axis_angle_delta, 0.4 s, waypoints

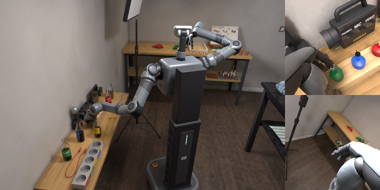R 506 -315 518, 0 0 -100, 100 0 0, 96, tips 17 -13 122, 29 106 123, 6 107 125, -18 107 121. L 230 662 24, 16 -22 -96, -49 -86 12, 26, tips 14 -17 123, 26 -75 125, 6 -44 69, -13 -40 61. Base. Camera -1252 681 1084, 84 -26 -49, -29 -96 1

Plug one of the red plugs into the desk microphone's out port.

right position: 0.0 0.0 0.0; thumb: 0.0 0.0 0.0
left position: -0.2 -0.4 0.0; rotation: 0.05 -0.05 -1.00 0.4; gripper: 1.4; thumb: 0.5 -0.5 0.0; index: -0.1 1.0 -0.1; middle: 0.0 0.0 -0.5; ring: 0.0 -0.1 -0.4
base: 0.0 0.0 0.0
